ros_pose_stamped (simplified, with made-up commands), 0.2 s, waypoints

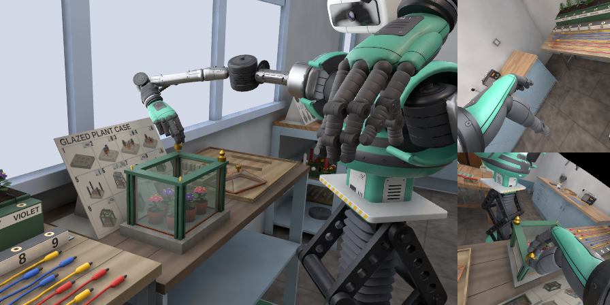R 434 -402 234, -37 5 -93, -23 96 14, 7, tips 14 34 124, 23 56 125, 6 57 124, -10 43 56, -22 41 51. L 299 485 450, 0 1 -100, -91 -42 0, 96, tips 15 12 123, 21 -106 124, 4 -106 125, -13 -107 122, -28 -104 102. Base. Camera 528 887 550, -19 -95 -26, -98 18 5
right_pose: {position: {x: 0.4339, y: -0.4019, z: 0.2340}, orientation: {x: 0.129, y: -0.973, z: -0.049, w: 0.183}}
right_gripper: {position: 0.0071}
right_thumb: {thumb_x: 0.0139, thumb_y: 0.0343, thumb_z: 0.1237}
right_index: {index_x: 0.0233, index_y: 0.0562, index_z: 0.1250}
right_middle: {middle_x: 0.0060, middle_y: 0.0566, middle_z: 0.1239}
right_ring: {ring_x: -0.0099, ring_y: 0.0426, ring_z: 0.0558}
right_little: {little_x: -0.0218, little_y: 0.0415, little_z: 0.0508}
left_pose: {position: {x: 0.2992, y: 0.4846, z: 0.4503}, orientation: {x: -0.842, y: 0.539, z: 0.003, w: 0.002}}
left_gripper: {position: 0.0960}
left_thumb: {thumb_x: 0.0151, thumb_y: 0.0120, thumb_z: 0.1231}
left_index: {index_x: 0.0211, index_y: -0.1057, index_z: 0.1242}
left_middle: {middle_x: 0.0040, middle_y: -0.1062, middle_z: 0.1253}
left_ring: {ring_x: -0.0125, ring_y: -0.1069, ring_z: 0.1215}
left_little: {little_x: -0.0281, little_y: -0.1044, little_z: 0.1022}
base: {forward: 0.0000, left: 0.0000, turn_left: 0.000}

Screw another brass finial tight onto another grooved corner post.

right_pose: {position: {x: 0.4338, y: -0.4010, z: 0.2347}, orientation: {x: 0.129, y: -0.973, z: -0.049, w: 0.183}}
right_gripper: {position: 0.0000}
right_thumb: {thumb_x: 0.0160, thumb_y: 0.0459, thumb_z: 0.1199}
right_index: {index_x: 0.0217, index_y: 0.0486, index_z: 0.1220}
right_middle: {middle_x: 0.0059, middle_y: 0.0529, middle_z: 0.1225}
right_ring: {ring_x: -0.0101, ring_y: 0.0424, ring_z: 0.0558}
right_little: {little_x: -0.0214, little_y: 0.0413, little_z: 0.0510}
left_pose: {position: {x: 0.2993, y: 0.4845, z: 0.4503}, orientation: {x: -0.842, y: 0.539, z: 0.003, w: 0.002}}
base: {forward: -0.0001, left: -0.0001, turn_left: 0.000}
